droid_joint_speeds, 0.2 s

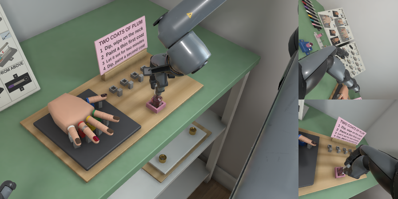R joints 103 93 -135 129 -142 63 -57, 413 -359 85, 4 -2 -100, 70 -71 4, 8, tips 17 34 124, 24 58 125, 6 59 125, -14 43 56. L joints -34 23 0 130 -88 22 -142, 441 168 267, 48 -86 15, -86 -43 28, 96, tips 17 13 122, 29 -106 123, 6 -107 125, -18 -107 121. Torso joints 683. Base. Camera 133 280 702, 31 -65 -69, -87 -49 8

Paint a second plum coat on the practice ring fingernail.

[0.00, 0.00, 0.00, 0.00, 0.00, 0.00, 0.00, 1.00, 0.000, 0.000, 0.000, 0.000, 0.000, 0.000, 0.000, 0.000, 0.000, 0.000, 0.000, 0.000, 0.00, 0.00, 0.00, 0.00, 0.00, 0.00, 0.00, 0.00, 0.000, 0.000, 0.000, 0.000, 0.000, 0.000, 0.000, 0.000, 0.000, 0.000, 0.000, 0.000, 0.000, 0.000, 0.000, 0.00]
